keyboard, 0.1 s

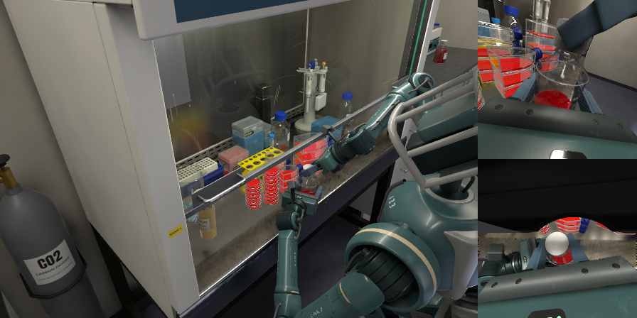R 203 600 910, -61 68 40, 55 0 83, 40. L 209 682 921, 46 5 89, 89 1 -46, 71. Camera 1535, -3 51 86, 100 5 0

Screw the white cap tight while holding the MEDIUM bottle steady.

R> d1 e6 x39 L> x10
